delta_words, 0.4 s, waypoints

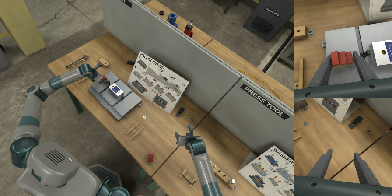R 325 1057 365, 0 85 53, 100 0 0, 60. L -204 1173 821, 35 87 36, 72 0 -70, 56. Base. Camera 1239, 9 86 50, 99 -10 0

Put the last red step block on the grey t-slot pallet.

R left 42 down 15 near 24 tipnear 2 ccw 17 open 22 L up 42 tipaway 0
